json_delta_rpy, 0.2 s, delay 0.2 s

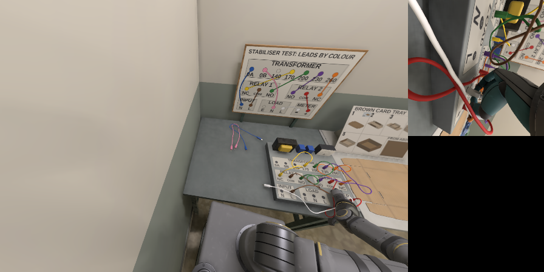R 378 -429 58, 25 -78 -58, 95 31 0, 0, tips 12 28 92, 16 44 90, 5 38 54. Base. Camera 13 177 765, 62 17 -77, 26 -97 0

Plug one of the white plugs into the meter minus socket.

{"arm": {"position": {"x": -0.6, "y": 1.9, "z": 1.1}, "grip": 0.22, "thumb": {"thumb_x": 0.5, "thumb_y": -2.0, "thumb_z": -0.9}, "index": {"index_x": -0.5, "index_y": 4.0, "index_z": -0.4}, "middle": {"middle_x": 0.1, "middle_y": -0.1, "middle_z": 2.3}}}
